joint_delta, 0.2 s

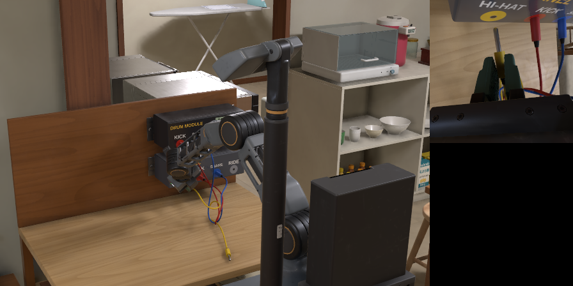R joints -10 38 89 -66 39 49, 669 4 121, 56 -48 -68, 0 -82 57, 12. Torso joints 438. Base. Camera -1197 964 987, 82 -47 -33, -49 -87 0

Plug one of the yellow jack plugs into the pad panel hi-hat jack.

R499513479509510487488 B500500500
